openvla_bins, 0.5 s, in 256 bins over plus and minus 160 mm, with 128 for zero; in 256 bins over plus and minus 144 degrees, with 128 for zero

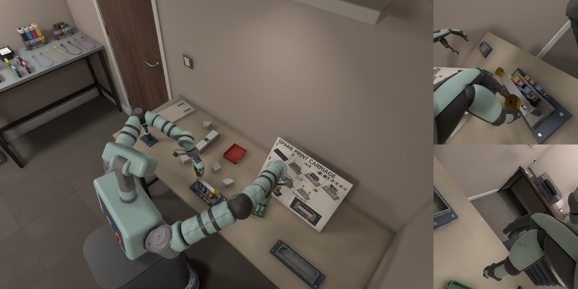R 213 288 1264, 1 67 75, -57 62 -54, 63, tips 13 2 105, 18 77 106, 3 77 105. L -94 153 1461, 1 67 74, -68 -54 50, 13, tips 13 -22 104, 13 -57 105, 6 -38 55. Base. Camera 1314, -1 -67 -74

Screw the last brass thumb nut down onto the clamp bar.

128 128 128 128 128 128 199 128 128 128 128 128 128 128 128 128 128 128 128 128 128 128 0 128 128 128 128 128 128 128 128 128 128 129 128
